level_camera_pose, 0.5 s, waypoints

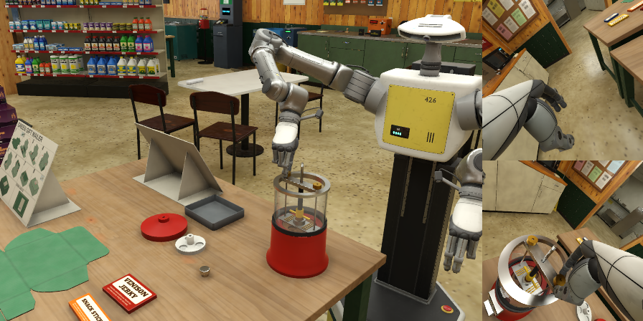R 140 501 1166, 0 100 1, -37 1 -93, 12, tips 15 31 134, 17 70 135, 7 49 67, -11 47 60. L 510 589 835, 0 100 0, 49 0 87, 56, tips 13 -15 134, 26 -87 135, 7 -87 135, -11 -43 72. Base. Camera 794, 0 37 93, 100 0 0
R535625541500600501463501407012t500500500i500500500m500500500r500500500 L628647459500600500549500587056t500500500i500500500m500500500r500500500 B500500500

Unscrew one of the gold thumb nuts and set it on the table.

R535625541500600500402500479017t499497500i500503500m500499501 Lm499500500r500499500 B500501500
